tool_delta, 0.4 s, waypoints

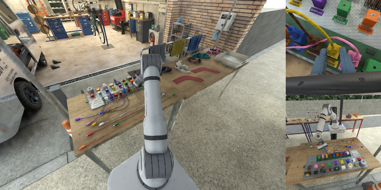R -95 650 797, -53 79 30, 49 -1 87, 24. Base. Camera 708, 0 70 72, 100 0 0

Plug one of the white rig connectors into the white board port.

R502499476500500500500 B500500500
